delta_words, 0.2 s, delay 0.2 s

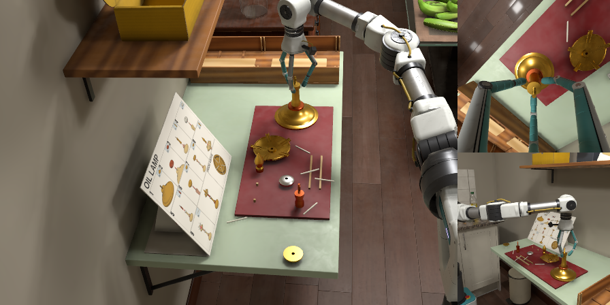R 113 1169 1680, 0 100 1, -99 0 -17, 40, tips 0 -26 199, 23 13 199, -23 13 200. Base. Camera 2134, -6 65 76, 100 10 0

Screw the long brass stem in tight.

R up 1 ccw 59 tipright 1 open 1t500499501i500500500m499500500 B500500500
